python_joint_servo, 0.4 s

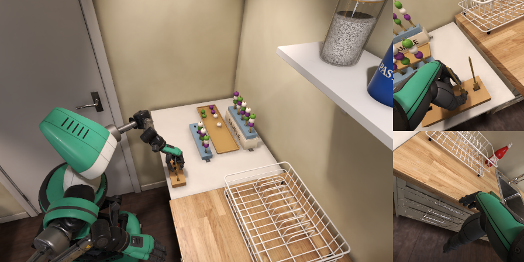R joints 79 118 -25 130 110 -74 26, 401 -356 93, 0 0 -100, 100 0 0, 96, tips 15 -12 123, 21 106 124, 4 106 125, -13 107 122, -28 104 102. L joints 102 44 -58 126 64 -95 89, 514 56 37, 6 -33 -94, -99 -17 0, 12, tips 16 -28 124, 16 -66 125, 6 -44 74, -10 -40 66, -22 -39 59. Torso joints 101. Base. Camera 541 -723 988, 7 74 -67, 100 -9 0
right.servo_j([1.373, 2.060, -0.431, 2.274, 1.924, -1.289, 0.455])
right.gripper.move(0.096)
right.move_thumb(0.015, -0.012, 0.123)
right.move_index(0.021, 0.106, 0.124)
right.move_middle(0.004, 0.106, 0.125)
right.move_ring(-0.013, 0.107, 0.122)
right.move_little(-0.028, 0.104, 0.102)
left.servo_j([1.785, 0.774, -1.016, 2.197, 1.118, -1.660, 1.548])
left.gripper.move(0.012)
left.move_thumb(0.016, -0.028, 0.124)
left.move_index(0.016, -0.066, 0.125)
left.move_middle(0.006, -0.044, 0.074)
left.move_ring(-0.010, -0.040, 0.066)
left.move_little(-0.022, -0.039, 0.059)
torso.move(0.101)
base.move(0.000, 0.000, 0.000)

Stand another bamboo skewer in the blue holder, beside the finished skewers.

left.servo_j([1.781, 0.773, -1.020, 2.201, 1.110, -1.658, 1.553])
left.gripper.move(0.005)
left.move_thumb(0.015, -0.033, 0.124)
left.move_index(0.016, -0.060, 0.125)
left.move_middle(0.006, -0.043, 0.074)
left.move_ring(-0.010, -0.040, 0.065)
left.move_little(-0.021, -0.039, 0.059)
